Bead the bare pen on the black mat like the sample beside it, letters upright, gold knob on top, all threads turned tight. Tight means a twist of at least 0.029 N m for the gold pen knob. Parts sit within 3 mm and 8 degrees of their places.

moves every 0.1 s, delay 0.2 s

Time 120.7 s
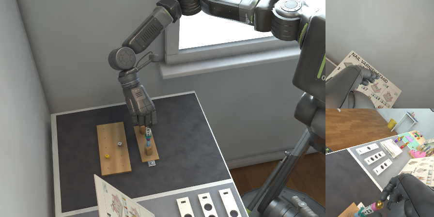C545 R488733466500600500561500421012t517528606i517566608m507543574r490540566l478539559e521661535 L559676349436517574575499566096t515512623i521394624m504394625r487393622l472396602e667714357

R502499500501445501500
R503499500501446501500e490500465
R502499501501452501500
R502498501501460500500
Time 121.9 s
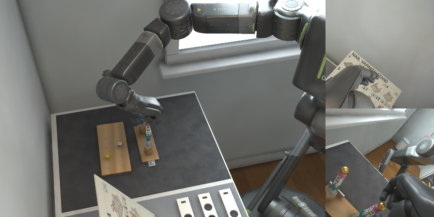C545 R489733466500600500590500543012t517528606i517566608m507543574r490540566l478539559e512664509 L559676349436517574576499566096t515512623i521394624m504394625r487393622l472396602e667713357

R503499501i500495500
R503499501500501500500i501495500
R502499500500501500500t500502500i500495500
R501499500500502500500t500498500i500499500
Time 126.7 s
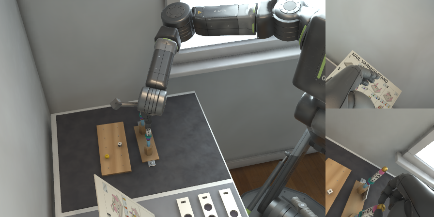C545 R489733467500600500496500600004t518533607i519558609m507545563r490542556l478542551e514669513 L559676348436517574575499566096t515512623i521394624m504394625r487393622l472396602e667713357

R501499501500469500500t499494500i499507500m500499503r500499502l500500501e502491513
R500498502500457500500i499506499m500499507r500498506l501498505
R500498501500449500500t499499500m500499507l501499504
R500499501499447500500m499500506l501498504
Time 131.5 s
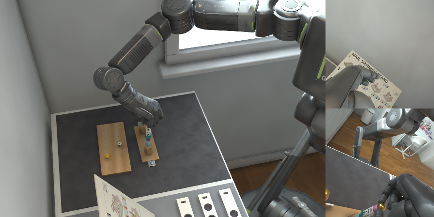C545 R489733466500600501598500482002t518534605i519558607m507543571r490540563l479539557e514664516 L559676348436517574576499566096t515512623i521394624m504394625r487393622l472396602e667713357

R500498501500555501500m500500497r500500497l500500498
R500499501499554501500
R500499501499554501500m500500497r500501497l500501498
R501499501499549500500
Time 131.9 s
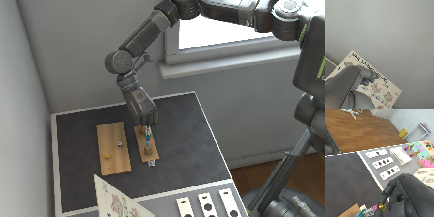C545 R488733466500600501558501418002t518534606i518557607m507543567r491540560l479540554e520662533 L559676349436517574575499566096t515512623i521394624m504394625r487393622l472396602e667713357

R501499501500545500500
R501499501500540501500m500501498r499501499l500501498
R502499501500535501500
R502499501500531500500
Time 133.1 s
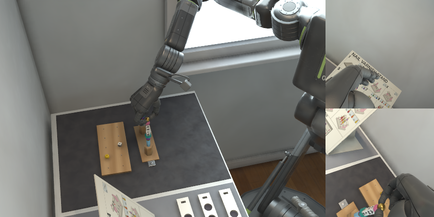C545 R488733467500600500418500443002t517534606i518557607m507545563r490542556l478542551e533656551 L559676349436517574576499566096t515512623i521394624m504394625r487393622l472396602e667713357

R501499500500551500500
R501498500500553500500
R502499501501555500500e474512457
R502499501501555500500
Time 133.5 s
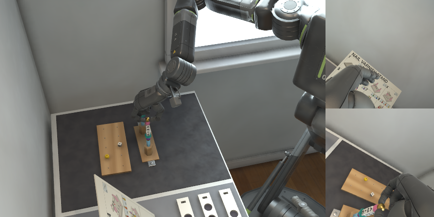C545 R489733467500600499400500508002t518534606i518558608m507545563r490542556l478542551e526659543 L559676349436518574575499566096t515512623i521394624m504394625r487393622l472396602e667713357

R502498500501554500500
R502499500501554500500
R502499500501554500500e488509463
R503499500501548500500
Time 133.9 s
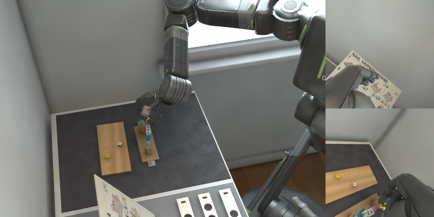C545 R489733467500600499434501576002t518534606i518558608m507545563r490542556l478542550e517665526 L559676348436517574575499566096t515512623i521394624m504394625r487393622l472396602e667713357

R502498500501539500500
R502498500500525500500
hold
R501499501500502500500
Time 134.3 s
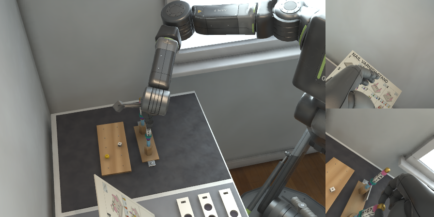C545 R489733467500600500492500600002t518534606i518558608m507545563r490542556l478542550e514668514 L559676348436517574575499566096t515512623i521394624m504394625r487393622l472396602e667714357

hold
hold
R501498500500499501500t500505498
Rt500502499i500497499
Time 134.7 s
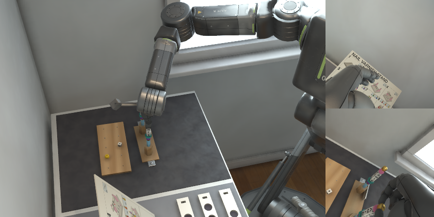C545 R489733467500600500497500600002t518534606i518557608m507545563r490542556l478542550e513669513 L559676348436517574575499566096t515512623i521394624m504394625r487393622l472396602e667714357

R501498500500499500500t500499500i500501500
R501498501500497500500
R501499501500487500500t500498500i500501500
R501499501500475500500t500498500i500502499
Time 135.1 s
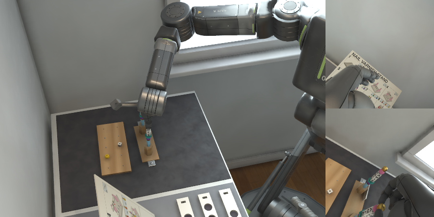C545 R489733467500600500495500600004t517533606i518559608m507545563r490542556l478542550e513669513 L559676348436517574576499566096t515512623i521394624m504394625r487393622l472396602e667714357

R501499501499461500500t500496499i500504499
R501499501499452500500t500493501i499506500m500499505r500500503l500498504
R500498502500448500500t500496500m500498507r500499504l500499503e510487533
R500498501500447500500t500499500m500498507r500500505l501498505
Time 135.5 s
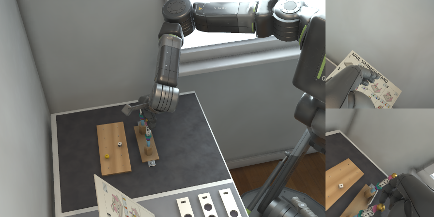C545 R489733467500600500455500589009t518529606i518562607m507545563r490542556l478542551e514667517 L559676348436517574576499566096t515512623i521394624m504394625r487393622l472396602e667714357

R500499500499446500500t500502500i500501500m499500506r500500504l500499503
R500499500499446500500m499500505r500500503
R500499501500446500500l500500502
R500499500500447500500r500500502
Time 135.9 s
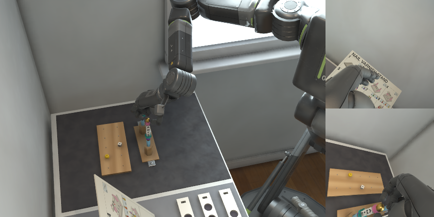C545 R489733467500600500406501533012t517527606i517566608m506543572r490542562l478539556e520663532 L559676348436517574576499566096t515512623i521394624m504394625r487393622l472396602e667713357

R500499499499449500500l501500502
R499498499499453500500
R499498499499458500500r500499501l500500502
R499499499499465500500l500500501
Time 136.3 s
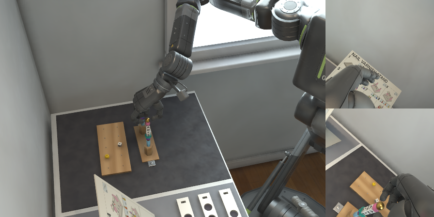C545 R489733467501600501408501460012t517528607i517566608m506543574r490542564l479539558e530658547 L559676349436517574576499566096t515512623i521394624m504394625r487393622l472396602e667713357

R499499499499469500500r500499501
R499499499499470500500r500499501
R499498499499471500500
R500499499500471500500
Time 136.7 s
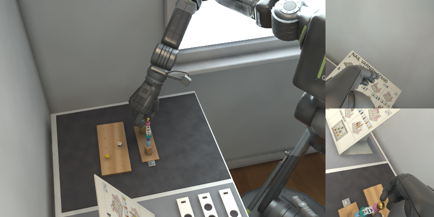C545 R488733467500600500439500421011t517528607i517566608m506543574r490541565l478539559e534656552 L559676349436517574575499566096t515512623i521394624m504394625r487393622l472396602e667714357

R501499498500470500500
R501499498500468500500
R501498498500464500500
R502498498499460500500
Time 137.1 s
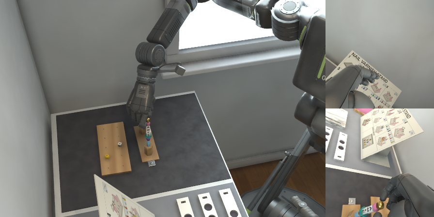C545 R488733467501600500476500403011t517528607i517566608m506543574r490540566l478539559e532656550 L559676349436517574575499566096t515512623i521394624m504394625r487393622l472396602e667713357

R502498497499454500500e480506475
R502499498500449500500
R501498498500446500500
R503500499500446500500
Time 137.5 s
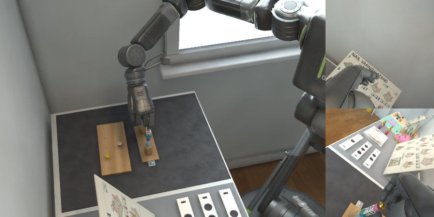C545 R488733467501600500535500406011t517528607i517566608m506543574r490540566l478539559e526659543 L559676349436518574575499566096t515512623i521394624m504394625r487393622l472396602e667713357

R503499499500446500500
R503499500501446501500e482504457
R502499500501446501500
R502499500501446501500
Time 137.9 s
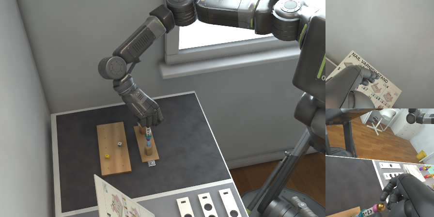C545 R489733466501600499591499458011t517528607i517566608m506543574r490540566l478539559e517663526 L559676348435517574575499566096t515512623i521394624m504394625r487393622l472396602e667713357

R502499501501452500500
R502499501501461500500e496497481
R501499501501475501500
R501499500500489501500
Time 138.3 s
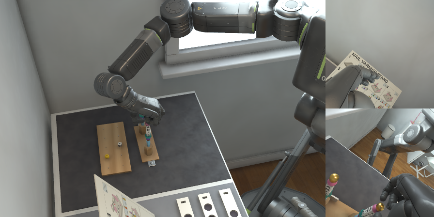C545 R489733466501600500596499528011t517528607i517566608m506543574r490540566l478539559e513664512 L559676348436517574575499566096t515512623i521394624m504394625r487393622l472396602e667714356

hold
hold
R501499501t500501500i500499500
R501499501501501500500t500505500i500495500
R501499501500502500500
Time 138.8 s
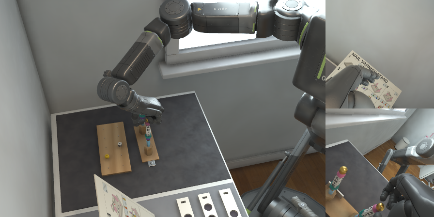C545 R489733466500600500591500542011t517528607i517566608m506543574r490540566l478539559e512663509 L559676349436517574575499566096t515512623i521394624m504394625r487393622l472396602e667714357

Ri501495500
R501499501500501500500i501494500
R501499500500503500500t500501500
R501499500500512500500t500499500
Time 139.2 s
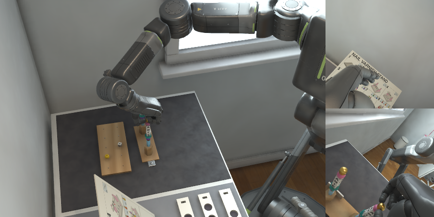C545 R489733466500600500591500541004t517533607i518561608m506543574r490540566l478539559e512663510 L559676348436517574576499566096t515512623i521394624m504394625r487393622l472396602e667714357

R501499500500524500500t500500498i500498498
R500499500500538501500t501504497i501496497m500500498r500500497l501500498
R500499500500548501500t501507497i501495497m501500497
R500499500500553500500m501500497r500500497l501500497e511496535
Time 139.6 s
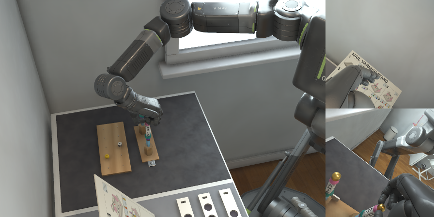C545 R489733466500600500598500518003t517532606i519558608m506543574r490540566l478539559e512664511 L559676348436517574576499566096t515512623i521394624m504394625r487393622l472396602e667714357

R500498501500555500500t501506498i501493497m500500497r500500497
R500498501500554500500m500500497r500500497l500500498
R500499501499554500500m500500497r500500497l500500498
R500498500499555501500t501506497m500500497r500500497l500501498
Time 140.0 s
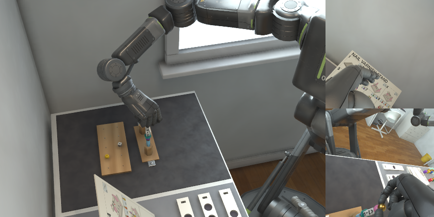C545 R488734466500600501584500446001t518534606i519557607m506543570r490540562l479539556e516663524 L559676349436517574576499566096t515512623i521394624m504394625r487393622l472396602e667714357

R500498501500553501500
R500498501500549501500m500500497r500501498l500501498
R501499501499545501500
R501499501499541501500
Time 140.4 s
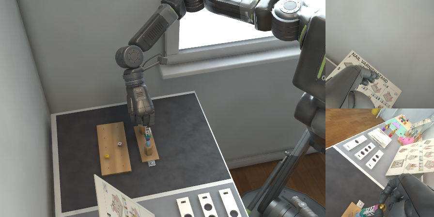C545 R488734467501600501524501403001t518534606i519557608m506543566r490540559l479540554e525660541 L559676349436517574576499566096t515512623i521394624m504394625r487393622l472396602e667714357

R501498501500535501500m500501498r499501499l500501498
R501498501500531500500
R501499501500529500500
R501499501500529500500m500501499r500501499
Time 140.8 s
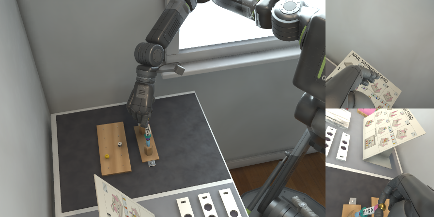C545 R488734467500600501470501405001t518535606i519557608m506544563r490541557l478541551e532656550 L559676349436517574576499566096t515512623i521394624m504394625r487393622l472396602e667714357

R501498501500530501500
R501498501500531501500
R501499500500532500500
R501499500500537500500
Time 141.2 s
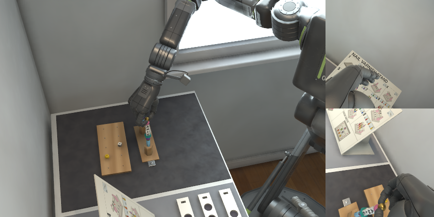C545 R488734467500600500433501426002t518535606i519557608m506545562r490542556l478542551e534656552 L559676349436517574576499566096t515512623i521394624m504394625r487393622l472396602e667714357

R501498501500542501500
R501498501500548501500e480508479
R501498501500552500500
R501498501500554501500
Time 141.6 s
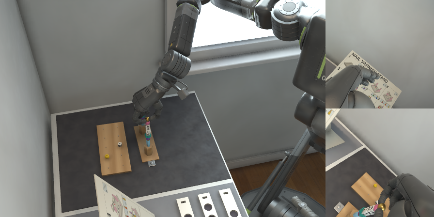C545 R488734468500600500404500471002t518535605i519557608m506545562r490542556l478542551e531658549 L559676349436517574575499566096t515512623i521394624m504394625r487393622l472396602e667714357

R502499501501554500500
R502499501501554500500e477510456
R502498501501554500500
R502498501501554500500
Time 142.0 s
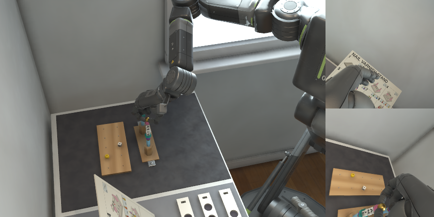C545 R489734467500600499411501545002t518535606i519557608m506545562r490542556l478542551e521662534 L559676348436517574575499566096t515512623i521394624m504394625r487393622l472396602e667713357

R503499500501554500500
R503498500501548500500
R502498501500539500500
R502498501500524501500
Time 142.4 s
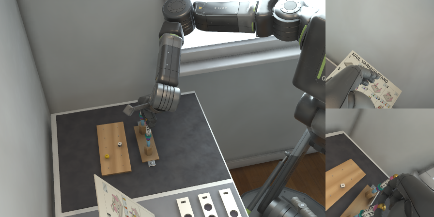C545 R489734467500600500468500595002t518534606i519557608m506545562r490542556l478542551e515667518 L559676348436517574575499566096t515512623i521394624m504394625r487393622l472396602e667714357

R502498501500510501500
R502499501500502500500
hold
R501498500500500500500
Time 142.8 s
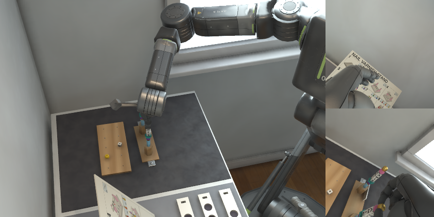C545 R489734467500600500497500600002t519534606i519557608m506545562r490542556l478542551e514670513 L559676348436517574575499566096t515512623i521394624m504394625r487393622l472396602e667714357

hold
hold
hold
hold
R501499500500500500500
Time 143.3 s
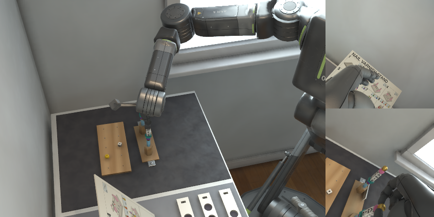C545 R489734467500600500498500600002t518534606i519557608m506545562r490542556l478542551e514670512 L559676348436517574575499566096t515512623i521394624m504394625r487393622l472396602e667714357

hold
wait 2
R502498501500499501500t500503499i501496498
R502498502500498501500t500501500i500499500
R502498502499498500500t500499500i500501500
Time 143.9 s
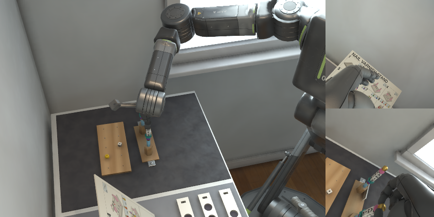C545 R489734467500600501498499600002t518534606i519557608m506545562r490542556l478542551e514670512 L559676348436517574576499566096t515512623i521394624m504394625r487393622l472396602e667714357

R502498501499496500500t500498499i500501499
R502499501500487500500t500498499i500502499
R501499502500475500500t500498500i500503500
R500498502500462500500t499494501i499507500m500499503r500499502l500499502
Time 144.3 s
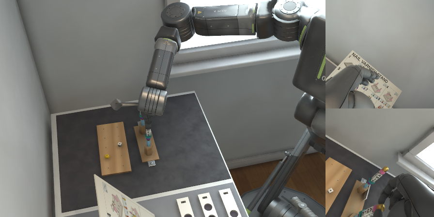C545 R489734467500600500492500600005t519532606i519559608m506545562r490542556l478542551e514669513 L559676348436517574575499566096t515512623i521394624m504394625r487393622l472396602e667714357

R500498501500452501500t499493502m500498507r500499504l500499503
R500499501500447501500t498495500i499504500m500499509l501498506
R500499501499446500500t499501500r500499506l500500504
R500499500499447500500m500501505l500500502
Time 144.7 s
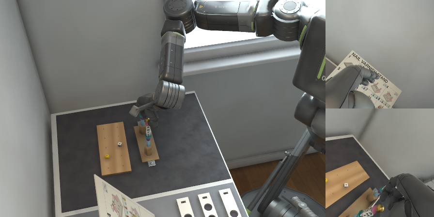C545 R489733468500600500439500579014t518525607i518565608m506543567r490541559l478541553e516667521 L559676348436517574576499566096t515512623i521394624m504394625r487393622l472396602e667714357

R500499500500446500500m500500503r500499505l500500502
R500499500500446500500r500500502
R500498500500447500500r500500502
R500498499499450500500l501500501
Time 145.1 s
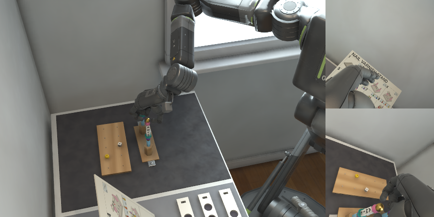C545 R488734468500600500401500514013t517527607i518566608m506543574r490540565l478540557e523662537 L559676349436517574576499566096t515512623i521394624m504394625r487393622l472396602e667714357

R500499499499453499500
R499499499499458499500l500500501
R499498499499466500500l500499501
R499499499499470500500
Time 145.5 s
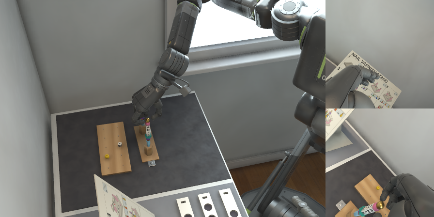C545 R489734468501600501416501446012t517528607i518566608m506543574r490540566l479540558e532657550 L559676349436517574576499566096t515512623i521394624m504394625r487393622l472396602e667714357

R500499499499471500500
R499499499499470500500
R500498499500470500500
R501499498500470500500
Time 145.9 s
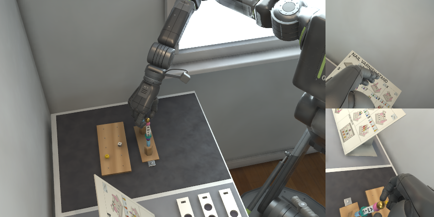C545 R488734467501600500447500415012t517528607i518566608m506543574r490540566l479539559e534655552 L559676349436517574575499566096t515512623i521394624m504394625r487393622l472396602e667714357

R501499498500469500500
R501498498499464500500
R502498497499460500500
R502498497499455500500e480508475
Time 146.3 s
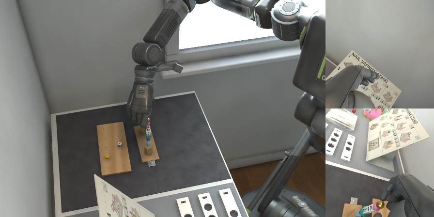C545 R488734467501600501488501401012t517528607i518566608m506543574r490540566l479539559e532657549 L559676349436517574575499566096t515512623i521394624m504394625r487393622l472396602e667714357

R502499498500450500500
R501498498500447501500
R502500499500445500500e476509456
R502499499500446500500
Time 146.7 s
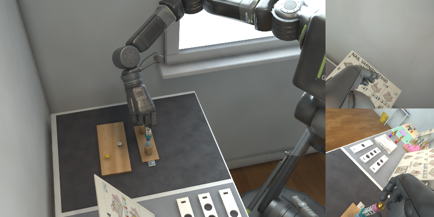C545 R488733467501600500552500414012t517527607i518566608m506543574r490540566l479539559e524660539 L559676349436518574575499566096t515512623i521394624m504394625r487393622l472396602e667713357

R502499500501446501500
R503500501501446501500
R503499501501445500500e488501462
R502499501501452500500
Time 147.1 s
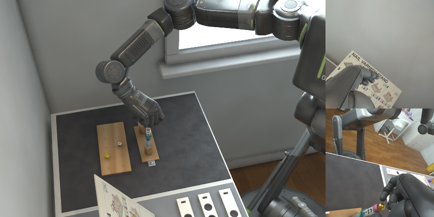C545 R489734466500600500597500475012t517527607i518566608m506543574r490540566l479539559e516664522 L559676348436517574575499566096t515512623i521394624m504394625r487393622l472396602e667713357

R501498501501460501500
R501499501501475501500
hold
hold
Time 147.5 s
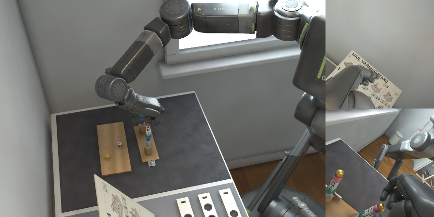C545 R489733466500600500593500537012t517527607i518566608m506543574r490540566l479539559e512664511 L559676348436517574576499566096t515512623i521394624m504394625r487393622l472396602e667713357

hold
hold
Rt500504500i500496500
R502499499t500505500i500495500
R502499499500501500500i500495500
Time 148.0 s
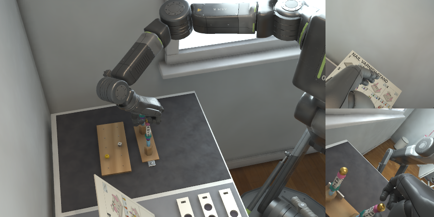C545 R489733467500600501591500541012t517528607i518566608m506543574r490540566l479539559e512664509 L559676348436517574575499566096t515512623i521394624m504394625r487393622l472396602e667713357

Ri501495500
R501499500500502500500t501502500i501495500
R501499500500504500500i501495500
R501499500500512500500t500500498i500498498r500500499
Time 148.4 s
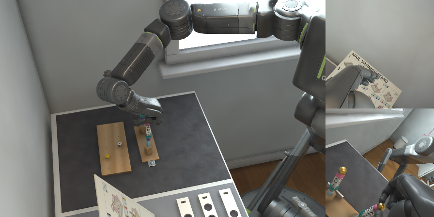C545 R489734466500600501592499540004t517532607i518560608m506543574r490540566l479539559e512664509 L559676348436517574575499566096t515512623i521394624m504394625r487393622l472396602e667713357

R500499500500523501500t501505496i501495496m500500498r500500497l500501498
R500499500500538501500t501510494i501491494m500500497l501500497
R500498500499548500500t501510495m500500497r500500497l501501497e506497527
R500498501499553500500t501510495i502489495m500500497r500500497l501501498
